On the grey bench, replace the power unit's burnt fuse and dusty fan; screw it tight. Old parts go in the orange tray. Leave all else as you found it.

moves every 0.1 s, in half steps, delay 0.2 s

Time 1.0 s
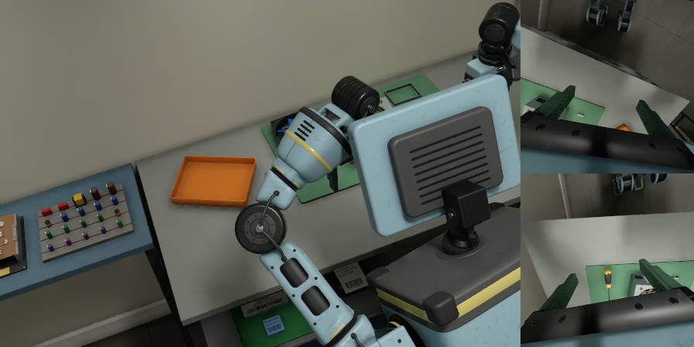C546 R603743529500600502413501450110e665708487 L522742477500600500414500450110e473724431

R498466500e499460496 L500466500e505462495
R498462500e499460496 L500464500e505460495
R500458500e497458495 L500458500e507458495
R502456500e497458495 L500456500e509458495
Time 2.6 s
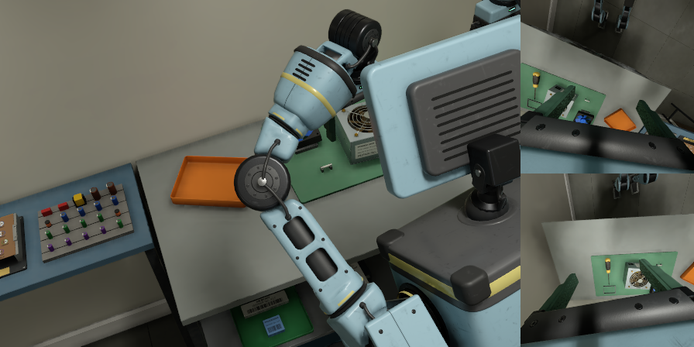C546 R603708529500600502413501450110e663674483 L522707477500600501414500450110e478690426

R500462502e499454496 L500462502e507458495
R500470502e501456496 L500472502e503462494
R498484502e500468500 L500484502e501474496
R498496502498500500500e500486502 L498494502498500500500e500488498
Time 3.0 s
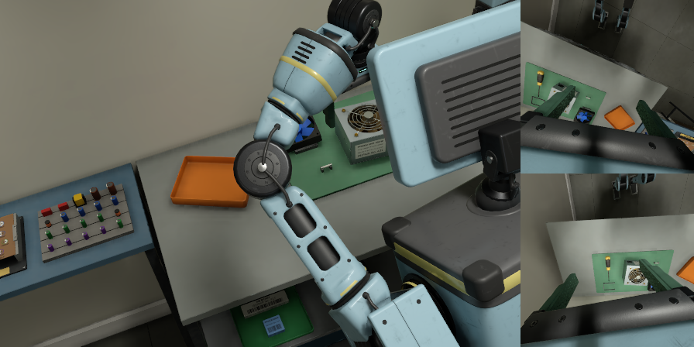C546 R603699529500600502413501450110e662664482 L522698477500600501414500450110e479681425

R500502502 L498502502
L500500502
hold
R500496498
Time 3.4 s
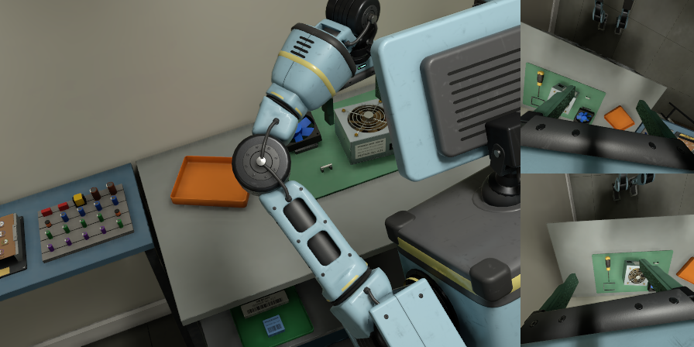C546 R602699530501600501413501450110e662660483 L521698478500600500414500450110e479678425

hold
hold
R504498501500502500500
R512498502502506502500
R520498505502508502500
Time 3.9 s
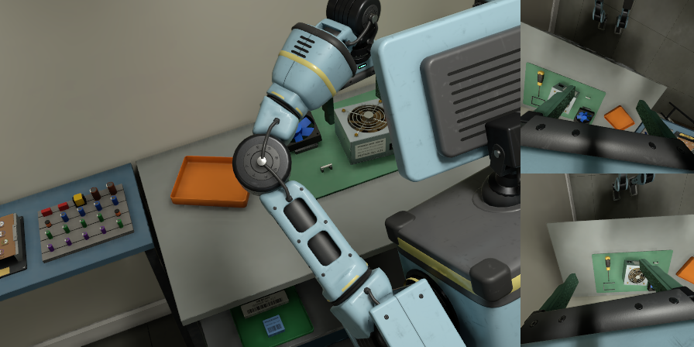C546 R602698529500600501413501450110e662660483 L522698478500600500414500450110e479678425

R525498506504512503500
R533498507503516505500
R540500506503518505500
R546504506503522507500e539510481
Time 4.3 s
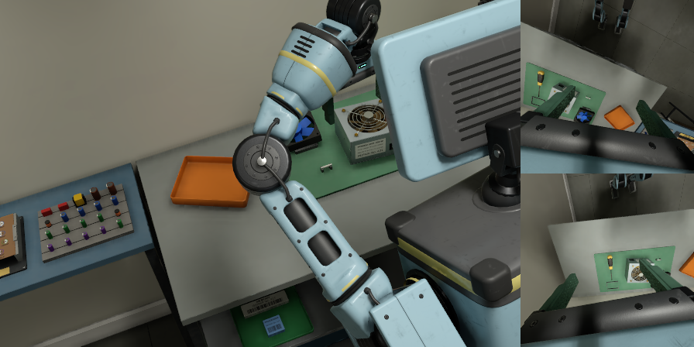C546 R606698530499600503410500456110e666661481 L522697478500600500413500450110e479678425

R551506507503524508500e546512478
R556508506503526508500
R556512506503528510500
R558520504502530512500
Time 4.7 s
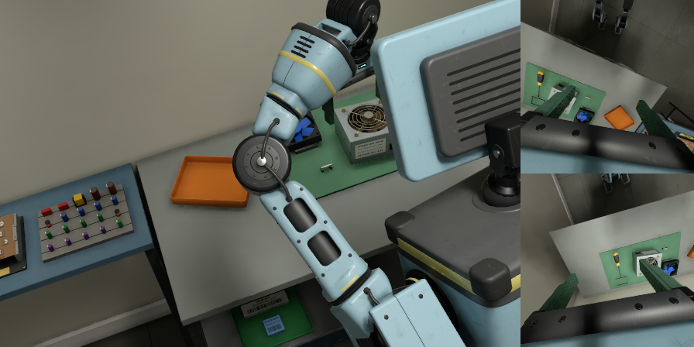C546 R616699532494600505404496471110e674663478 L522697478500600500414500450110e479678425

R556524504500532514500e558536478
R552530501500532514500e554538477
R547536499498530516500e555548482
R539544497495530518500e554556488
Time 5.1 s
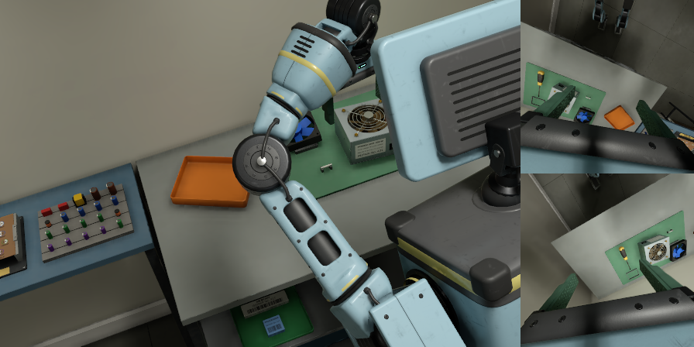C546 R630704533485598509401486496110e690673472 L522697478500600500413500450110e479678425

R529550498495528520500e550562491
R517554496495526520500e545570494
R501554494493524521500
R487556492491522523500
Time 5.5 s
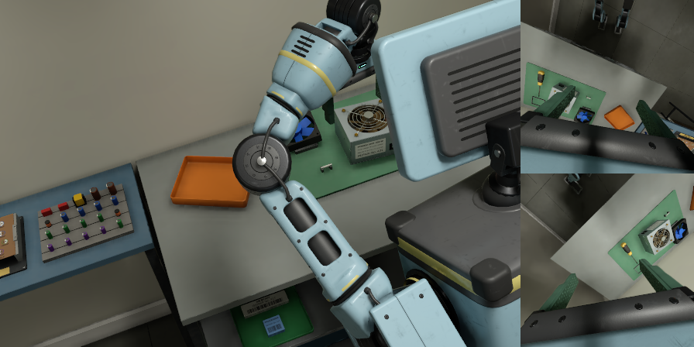C546 R637712532475596511405474516110e699683470 L522697478500600500413500450110e479678425

R475556490489518523500e522580513
R463554491489512521500e513580522
R455550492489506519500e504580529
R450548493490500517500e495574532
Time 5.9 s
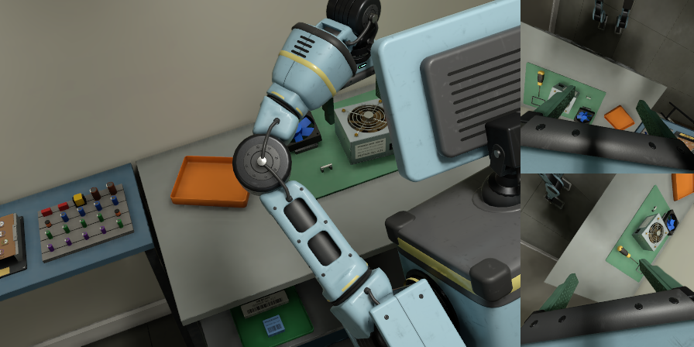C546 R635724531461591510415460533110e706700472 L522697478500600500414500450110e479678425

R444546494490494515500e486570538
R438540495492490511500e477568545
R432538494495484509500e466560552
R430536496497478506500e460548551
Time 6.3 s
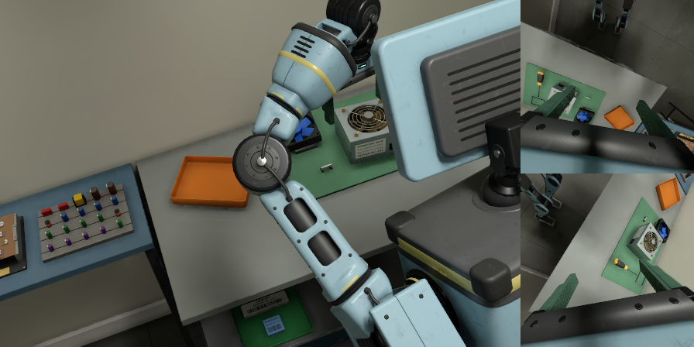C546 R624735529449586504421452538110e705716479 L522697478500600500414500450110e479678425

R434532497500474502500e454536552
R436530497500470498500e448526553
R436528497503468494500e444518553
R436524495505468493500e440506550
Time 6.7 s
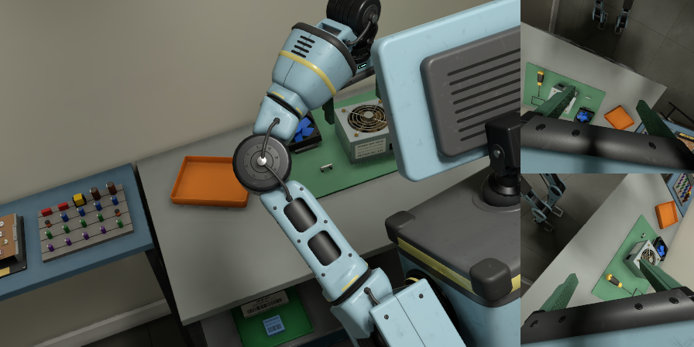C546 R608744528446584492417449524110e693729493 L522697478500600500414500450110e479678425

R438522493507468491500e441498546
R441516492510468489500e439490544
R445514492510468487500e438484542
R449508493512470486500e440476536
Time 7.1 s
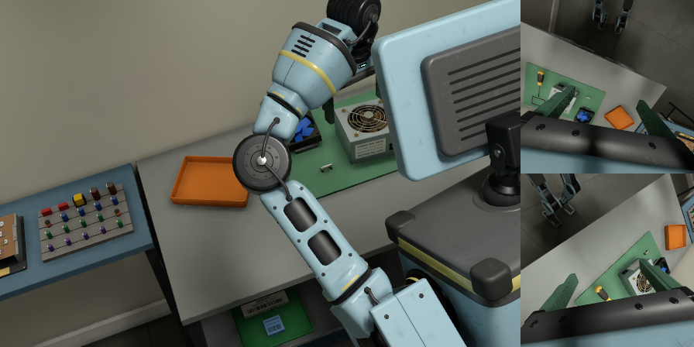C546 R594749527455587483411454501110e680729504 L522697478500600500414500450110e479678425

R454508494512472484500e443470530
R460504494514474484500e444466526
R466502497514474484500e449466521
R472500500514476484500e451464517
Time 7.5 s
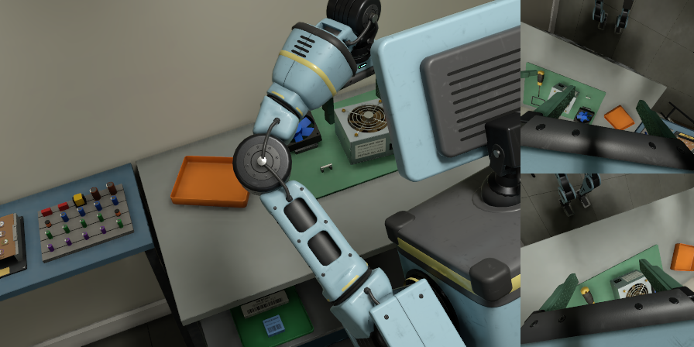C546 R584751526467593481409464480110e670724509 L522697478500600500414500450110e479678425

R476498501514480484500e458462512
R480498501512484484500e462464509
R483494504512484486500e463466507
R487494504512486488500e469468504
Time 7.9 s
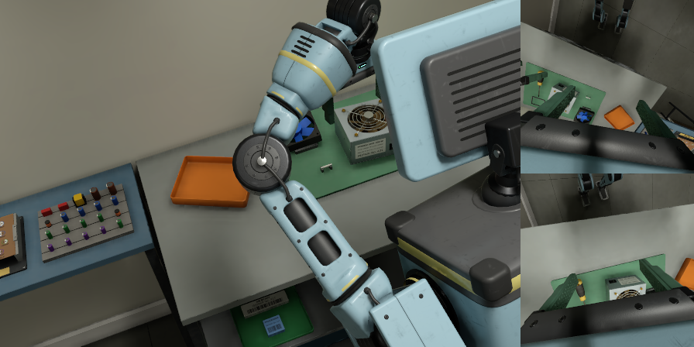C546 R578751525482598487411478460110e659716513 L522697478500600500414500450110e479678425

R491494505512488488500e473472502
R495496505510492489500e478474501
R495496505507494491500
R495494503507494493500
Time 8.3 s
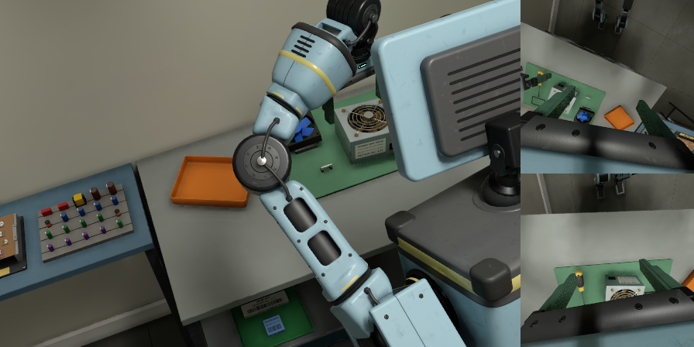C546 R575750526494600495414492450110e652709514 L522697478500600500413500450110e479678425

R498496502505496495500e490484499
R500498502503498496500
hold
hold
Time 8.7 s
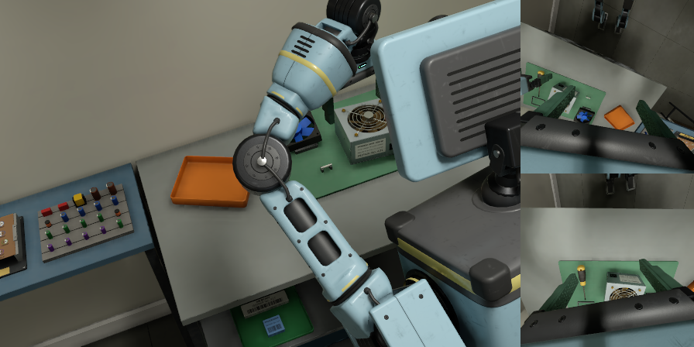C546 R574749527500600500416500446110e649705514 L522697478500600500413500450110e479677424

hold
hold
B501499498
B506494492
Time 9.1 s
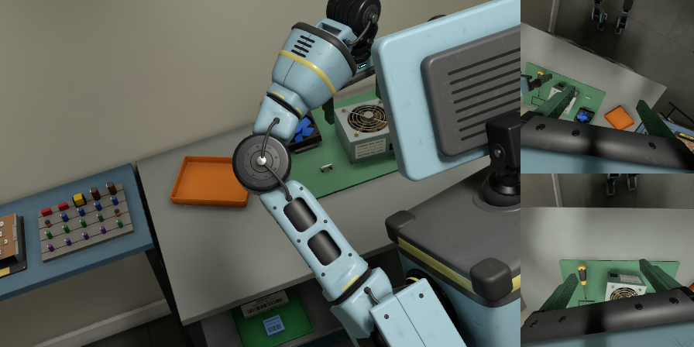C546 R574749527500600500416500445110e649705514 L522697478500600500414500450110e479678425

B513487483
B521479474
B527472467
B530468462
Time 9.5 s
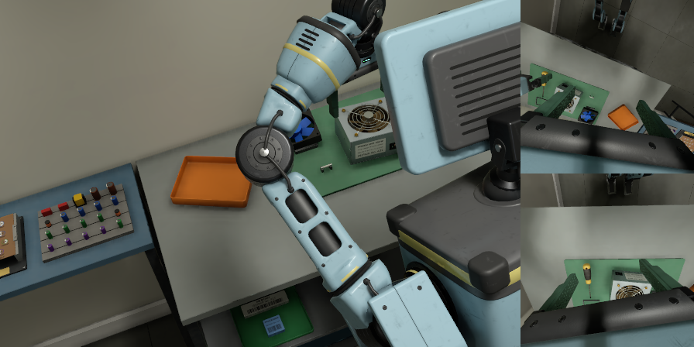C546 R580749532500600500414500448110e653705516 L526697484500600500412500453110e481678431

B531467459
B530468460
B528470463
B524475469
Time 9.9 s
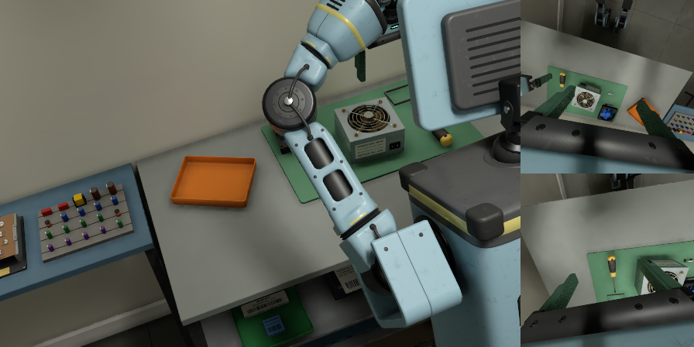C546 R606749553500600500408500460110e677705527 L546697513500600500406500465110e495678467

B518482477
B510490487
hold
hold
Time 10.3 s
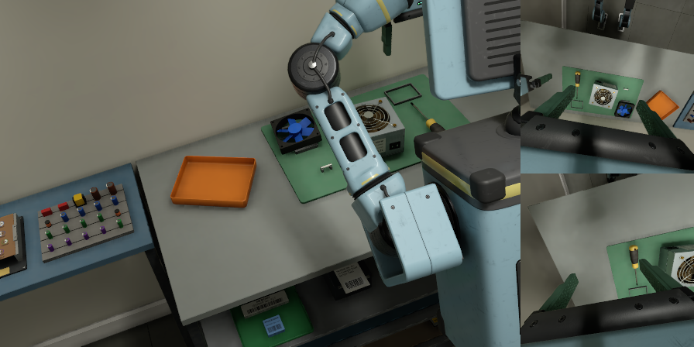C546 R621750563500600499406500467110e690705532 L559698527499600500404499472110e504678485

hold
hold
hold
hold
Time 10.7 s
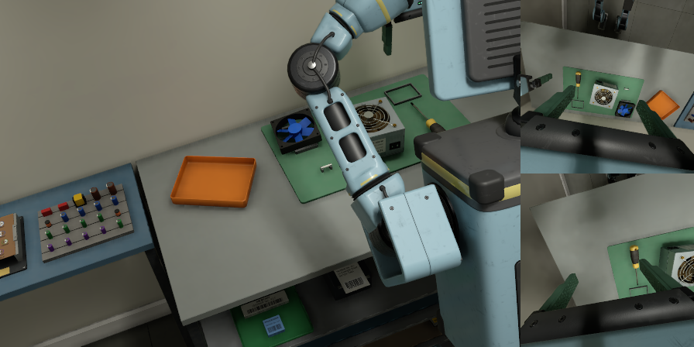C546 R620749561500600500406500467110e690705531 L558697526500600500404500472110e504678484

hold
hold
hold
hold
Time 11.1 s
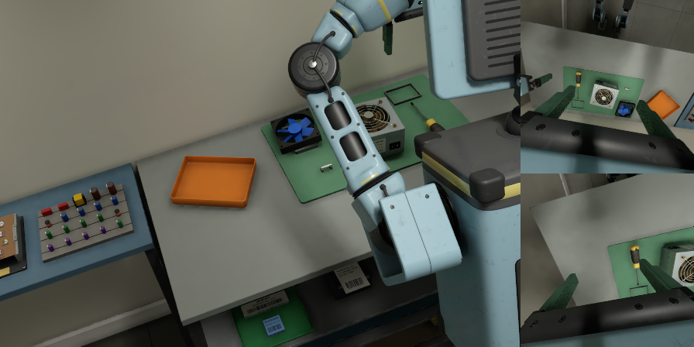C546 R621749562500600500406500467110e690705532 L558697526500600500404500472110e504678485

R476514511500500500460 L493528519502504500460e490502497
R452528524500500500460 L484556538504506501460e483502492
R430540535500500500460 L477578551504508499460e478514497
R422546539500500500466 L473588559506510499460e479532509
R417548541 L475590561508512499466
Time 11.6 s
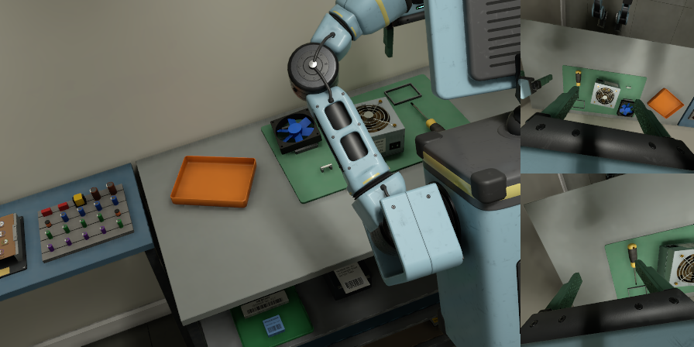C546 R616752564500600500406500467089e685706534 L557703530499600501403500474090e502678484

R420550539 L475592561508512501500
R424556536 L475592561506510501500
R433566533 L473592563506510501500
R450582527 L475592563508510501500
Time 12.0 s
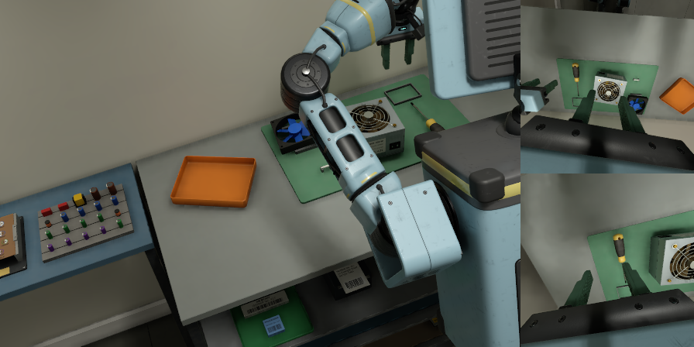C546 R598762573500600499406500467055e667711539 L551723543500600506402501483042e498687487

R467590520e458542500 L475592561508510501500
R482582510e478536499 L477592559508510501500
R493562503e492528499 L475590561508510501500
R500536500 L475592561508512501500
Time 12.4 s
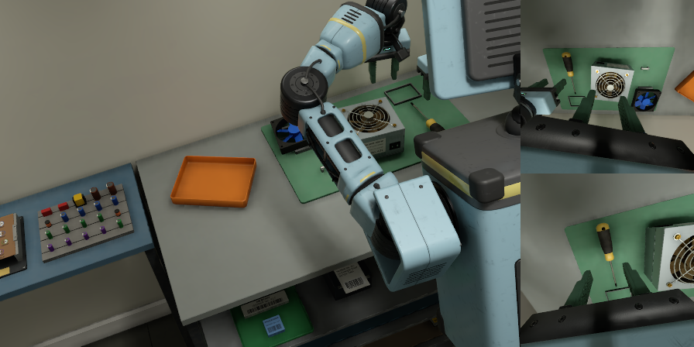C546 R587780579500600499406500467055e653720540 L545743557500599510400501490042e497699492

R500510500 L475588559508510501500
L481580546506508501500
L488566531
L494536515502502500500
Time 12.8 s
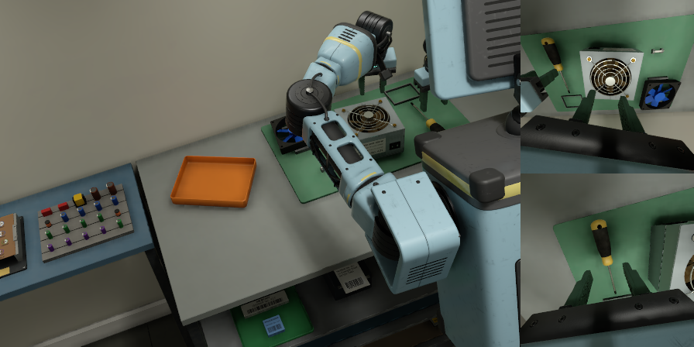C546 R586788579500600500406500467055e651723540 L539766571500599516400500499042e500713496

L499510504
hold
hold
L500500500
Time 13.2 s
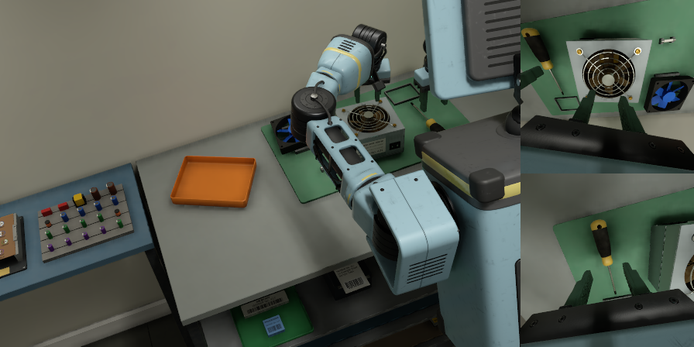C546 R586788579500600500406500467055e651723540 L538772574500599517400500501042e501715497

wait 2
L501518496
L501536492
L501544490
L501538492
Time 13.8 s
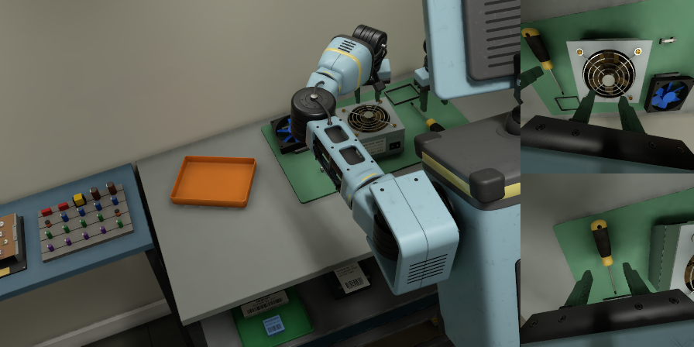C546 R586788579500600500406500467055e651723540 L538773573500599517400500501042e501716497

L499530494
L498522498
L500516500
L502516500
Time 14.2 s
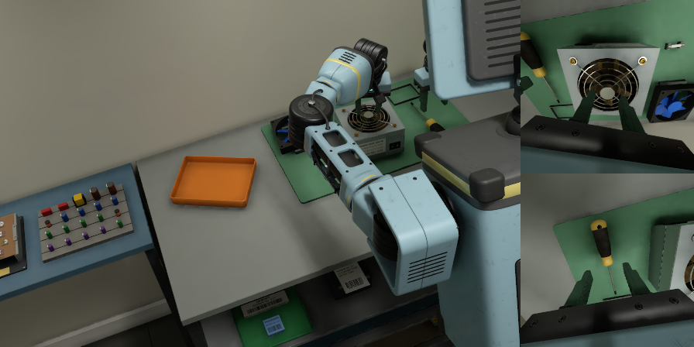C546 R586788579500600500406500467055e651723540 L538783572500599517400500501042e499720496

hold
hold
L500502500
hold
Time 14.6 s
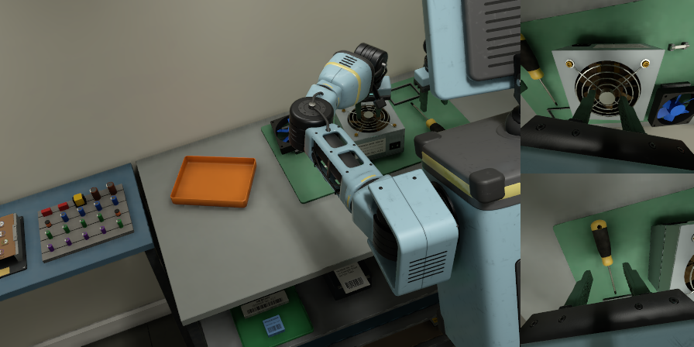C546 R586788579500600500406500467055e651723540 L539785572500599517400500501042e500721497

hold
L500500500500500498460
L500500500500500498460
L500500500500500500460
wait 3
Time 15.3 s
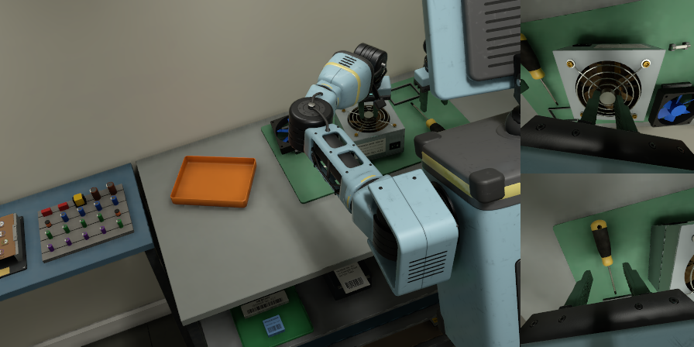C546 R586788579500600500406500467055e651723540 L539785572501599517400500501026e499722496

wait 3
L498490498
L499482494
L499478476
L501476454
L504476440500498500500
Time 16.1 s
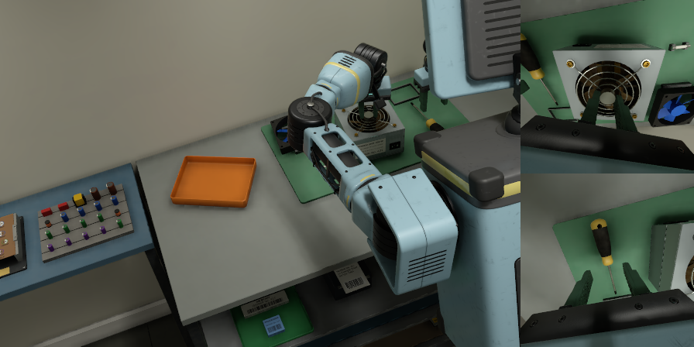C546 R586788580500600499406500467055e651724540 L539785571500598517400500501026e499721496

L506476440
L508476445
L505478450502498500500
L505482464
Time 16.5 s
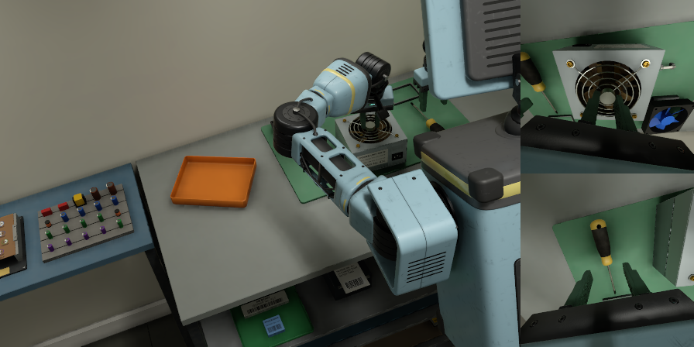C546 R586788579500600499406500467055e651723540 L539785558500599517400500500026e490720491

L503488478
L503496490
L503502492
L503504492
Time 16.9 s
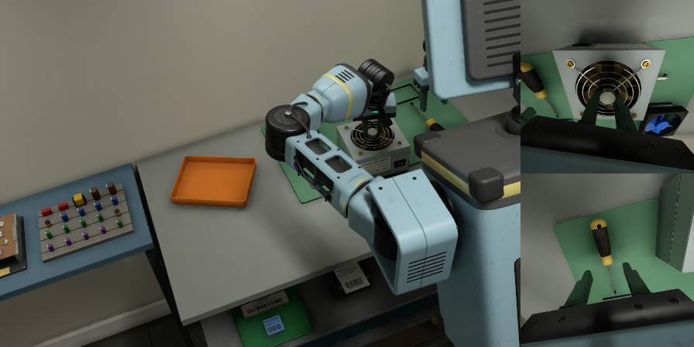C546 R586788579500600500406500467055e651723540 L539785554499598518400500499026e487719489

hold
hold
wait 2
L503502494498500500510
L503500494
